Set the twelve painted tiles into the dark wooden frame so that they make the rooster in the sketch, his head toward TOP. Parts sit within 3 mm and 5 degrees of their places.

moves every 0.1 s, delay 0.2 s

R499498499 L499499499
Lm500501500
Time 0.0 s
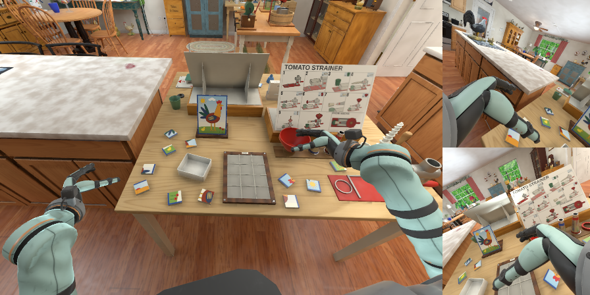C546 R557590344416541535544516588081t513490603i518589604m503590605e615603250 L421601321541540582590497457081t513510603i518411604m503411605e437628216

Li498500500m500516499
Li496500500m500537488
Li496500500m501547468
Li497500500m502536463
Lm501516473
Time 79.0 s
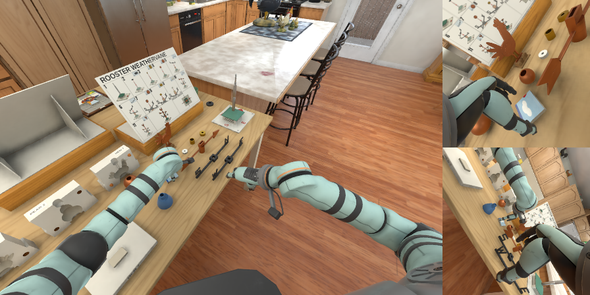C546 R516621327492594533411478541046t512499605i513579605m505537562e606602277 L447653358500600500563500422047t513501605i513420606m505464562e430605272

L500508499t500489500i500511500
L500505498t500489500i500510500
L500502499t499500500i500499500
L499501499t500497500i500503500m500500499
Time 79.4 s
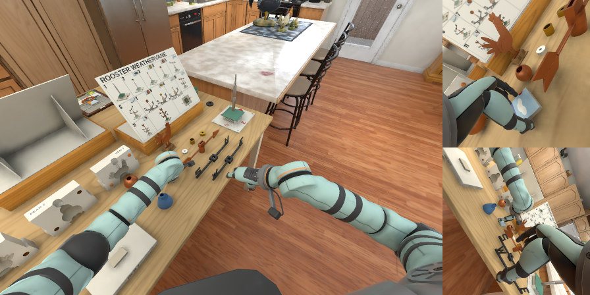C546 R516621327492594533411478541046t512499605i513579605m505537562e606602277 L447657358500600500563501423035t513493605i513429606m505464562e431605272

Lt500493499i500508499m500500497
Lt501490499i501510499
Lt500488499i501511499m500500497
Lt500487499i501511499m500500497
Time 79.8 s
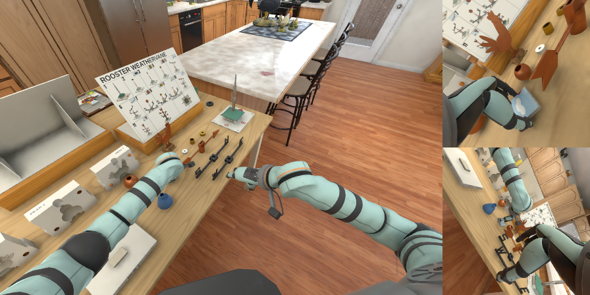C546 R516621327492594533411478541046t512499605i513579605m505537562e606602277 L447658358500600500563501423032t513491605i512431605m505463561e431605272

L500495499
L499490498m500500497
L499480496500502500500t501488499
L499469494501504500500
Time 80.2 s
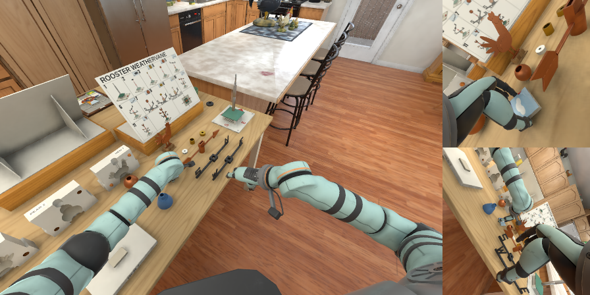C546 R516621327492594533411478541046t512499605i513579605m505537562e606602277 L447657358500600500563501423031t512491605i513431605m505463557e431605271

L498457492502506500500m500500498e485501495
L499449489502507500500e481498497
L499444486502509501500e484497498
L498441485502511501500m500499498e488497498
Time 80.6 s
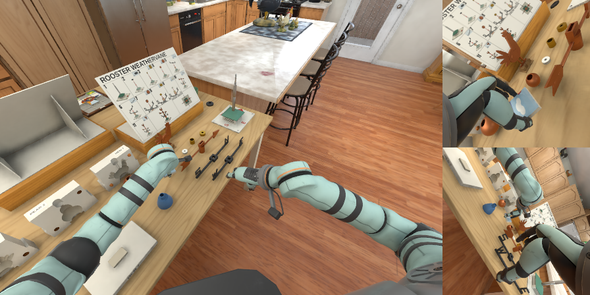C546 R516621327492594533411478541046t512499605i513579605m505537562e606602277 L447642356500600503558502418031t513491605i513431605m505463555e427606269

L498439485502511501500e493496501
L498441484502511502500e495495504
L498448480503514502500e492497501
L498456474504518503500e486499495
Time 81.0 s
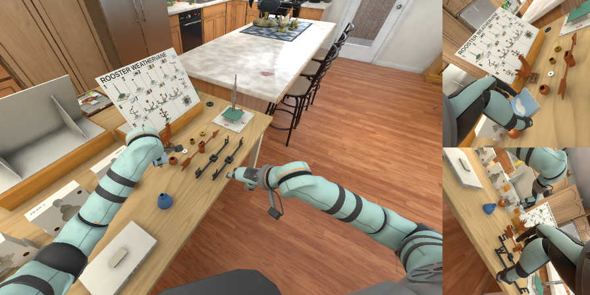C546 R516621327492594533411478541046t512499605i513579605m505537562e606602277 L446617350499600507544506410032t513491605i513431605m505462553e421606268

L496469466505524505500
L495483459505530506500
L495496454506533507500
L495506453506533508500
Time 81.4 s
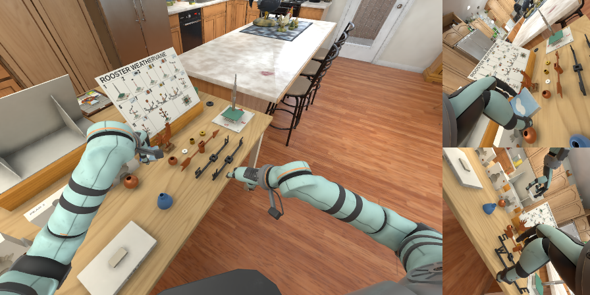C546 R516621327492594533411478541046t512499605i513579605m505537562e606602277 L445601337496599515513515402032t513491605i513431605m505462553e414605264

L496518455505532509500
L497529460504529509500
L498535467504524507500
L498535473503519506500e491505451
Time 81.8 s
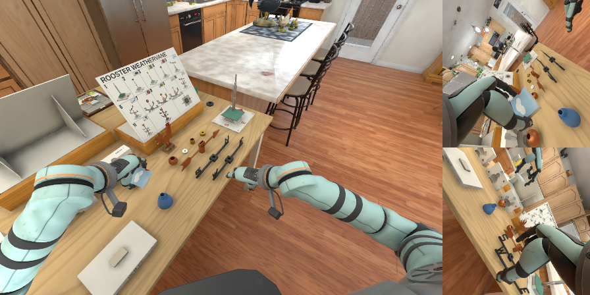C546 R516621327492594533411478541046t512499605i513579605m505537562e607602278 L444606319493596526464522409032t513491605i513431605m505462553e398608244

L498527481502513505500e496502466
L499516489501508503500
L500507494
hold
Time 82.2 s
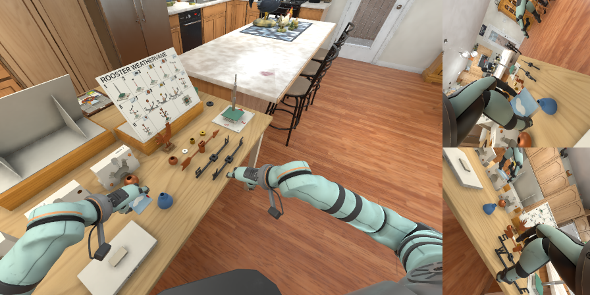C546 R516621327492594533411478541046t512499605i513579605m505537562e606602278 L443619309492594533441522422032t513491605i513431605m505462553e393610224

hold
hold
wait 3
L501499500
hold
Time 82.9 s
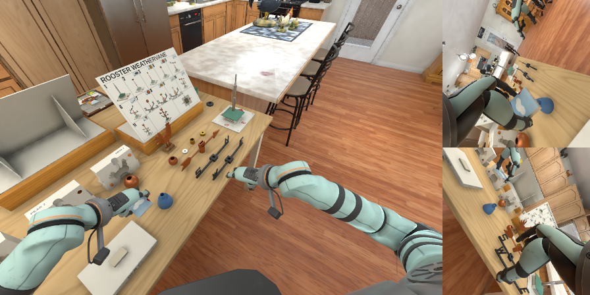C546 R516621327492594533411478541046t512499605i513579605m505537562e606602278 L443620308492594533440521423032t513491605i513431605m505462553e392609221

hold
L500498499
hold
B493501500
B482502501
B469503502
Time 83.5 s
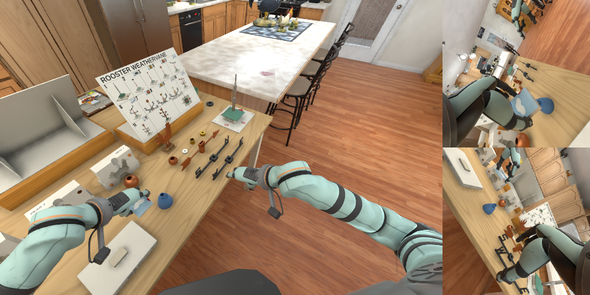C546 R516621327492594533411478541046t512499605i513579605m505537562e606602278 L443620309492594533440521423032t513491605i513431605m505462553e392609222

B457505502
B448506502
B442507502
B439507503
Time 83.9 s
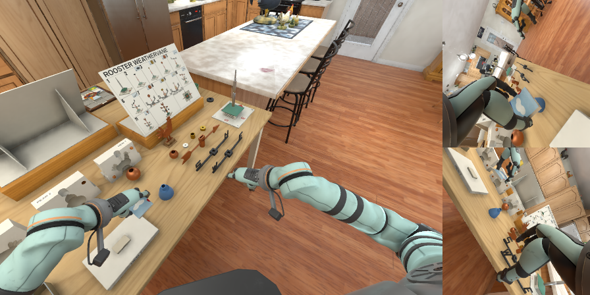C547 R517621325492594533411479541046t512499605i513579605m505537562e607602275 L443620307492594532440521423032t513491605i513431605m505462553e392609218

B439507503
B441507503
B447506502
B455505502
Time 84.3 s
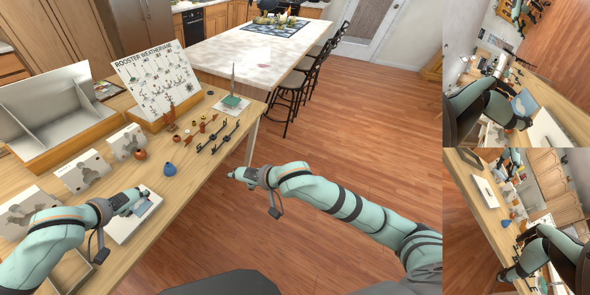C546 R516620327492594533411478541046t512499605i513579605m505537562e606602278 L443620309492594533440521423032t513491605i513431605m505462553e392609222

B466504502
B478503501
hold
hold
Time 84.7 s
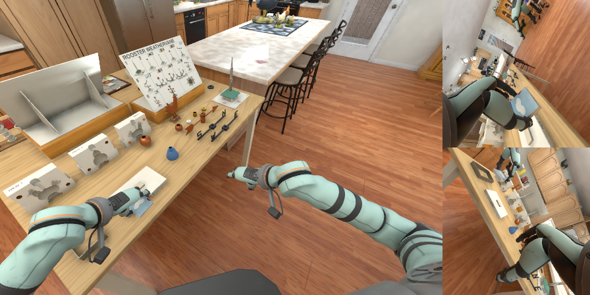C546 R516620328492594534411478540046t512499605i513579605m505537562e606602280 L443620309492594533440522423032t513491605i513431605m505462553e392610224

hold
hold
hold
hold
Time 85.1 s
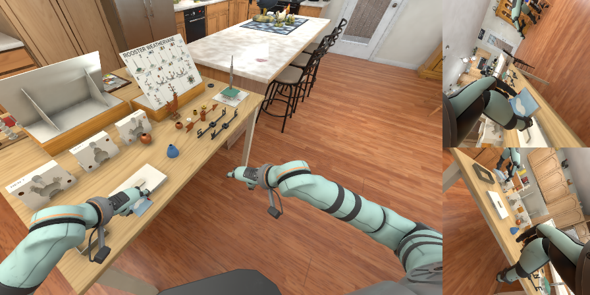C546 R516621327492594533411479541046t512499605i513579605m505537562e606602277 L443621309492594532440521423032t513491605i513431605m505462553e392609221

hold
hold
hold
B499502499
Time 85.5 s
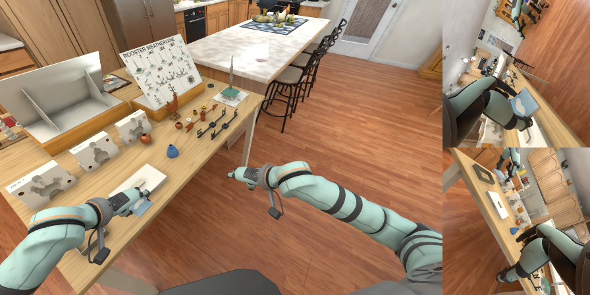C546 R516620327492594533411478541046t512499605i513579605m505537562e606602278 L443620309492594533440521423032t513491605i513431605m505462553e392610222

B497507498
B493514496
B489522493
B485530491
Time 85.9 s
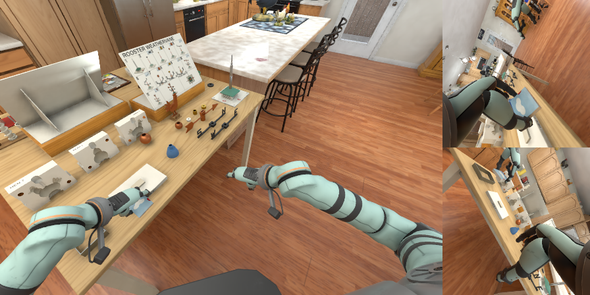C546 R516621327492594533411478541046t512499605i513579605m505537562e605602277 L443620308492594532440521423032t513491605i513431605m505462553e391609221

B482537489
B479543487
B477548486
B475553485
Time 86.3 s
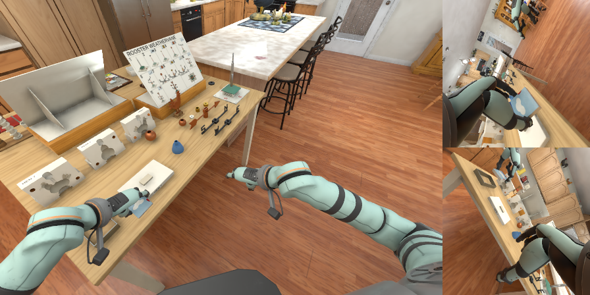C546 R516621327492594533411478540046t512499605i513579605m505537562e605602277 L442620308492594533440521423032t513491605i513431605m505462553e391609221

B473557483
B471560482
B470562482
B470563481
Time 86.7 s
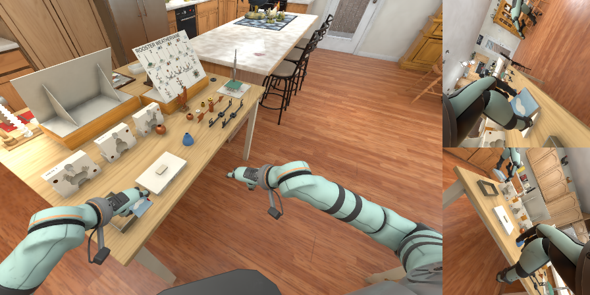C546 R516621327492594533411478541046t512499605i513579605m505537562e606602277 L443620308492594532440521423032t513491605i513431605m505462553e392609221

B470562481
B470561482
B472559482
B473557483
